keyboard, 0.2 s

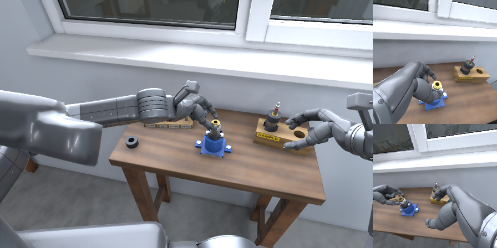R 242 398 356, -62 73 28, 41 0 91, 60, tips 15 9 124, 24 84 125, 6 84 125, -10 41 66, -21 39 59. L 72 463 472, 68 73 -10, -15 0 -99, 21, tips 15 -22 124, 15 -71 125, 7 -44 66, -10 -41 58, -22 -41 53. Camera 586, -2 71 71, 100 2 0

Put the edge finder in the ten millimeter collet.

R> r1 w1 x4 thumb 0 4 0 index 0 -2 0 middle 0 -2 0 L> a1 r1 z2 middle 0 -1 3 ring 0 1 4 little 1 2 3
